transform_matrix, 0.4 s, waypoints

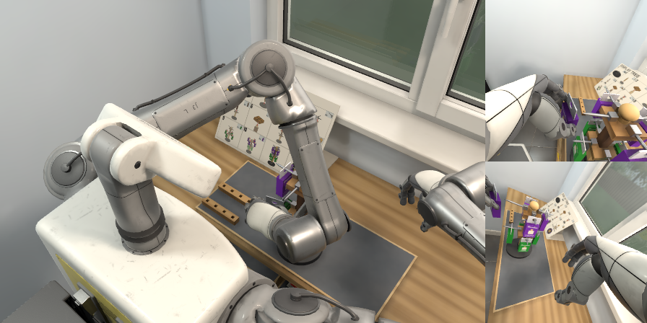R 568 -245 353, 0 0 -100, 64 77 0, 60, tips 12 12 134, 26 89 136, 7 89 136, -11 43 71. L 419 37 294, 64 20 -75, 27 -96 -3, 40, tips 14 -21 134, 26 -77 136, 7 -77 135, -11 -47 60. Base. Camera -141 -380 1192, 51 47 -72, 63 -77 -5
right matrix: -0.767 0.642 0.003 0.568 0.642 0.767 -0.003 -0.245 -0.004 0.000 -1.000 0.353; gripper: 0.060; thumb: 0.012 0.012 0.134; index: 0.026 0.089 0.136; middle: 0.007 0.089 0.136; ring: -0.011 0.043 0.071
left matrix: 0.724 0.266 0.636 0.419 0.180 -0.963 0.198 0.037 0.665 -0.029 -0.746 0.294; gripper: 0.040; thumb: 0.014 -0.021 0.134; index: 0.026 -0.077 0.136; middle: 0.007 -0.077 0.135; ring: -0.011 -0.047 0.060
base: 0.000 0.000 0.000

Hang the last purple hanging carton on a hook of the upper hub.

right matrix: -0.767 0.642 0.003 0.568 0.642 0.767 -0.004 -0.244 -0.005 -0.001 -1.000 0.353; gripper: 0.061; middle: 0.007 0.088 0.136
left matrix: 0.750 0.027 0.661 0.437 -0.001 -0.999 0.042 0.028 0.661 -0.032 -0.750 0.284; gripper: 0.025; thumb: 0.013 -0.035 0.131; index: 0.025 -0.071 0.134; middle: 0.006 -0.071 0.134
